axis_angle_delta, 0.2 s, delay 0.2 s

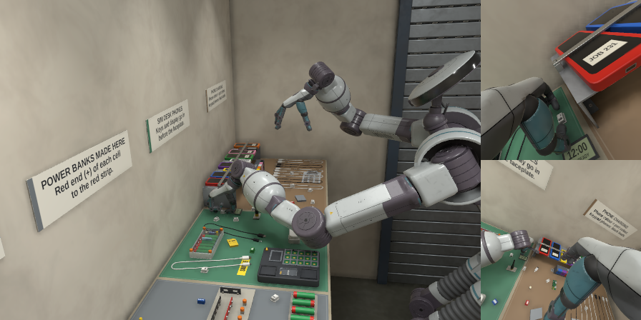R 692 -102 380, 0 0 -100, 100 0 0, 119, tips 21 -14 152, 30 130 154, 6 130 155. L 969 96 0, 0 0 -100, -98 -20 0, 21, tips 24 -29 133, 25 -87 135, 8 -54 92. Base. Camera 195 1487 773, 41 -86 -31, -91 -42 -4

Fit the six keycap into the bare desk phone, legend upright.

right position: 0.0 0.0 0.0
left position: -0.4 -0.3 0.5; rotation: 0.01 -0.02 1.00 0.5; gripper: 1.4; thumb: 0.0 -0.5 0.0; index: 0.0 0.5 0.0; middle: 0.0 0.0 0.1
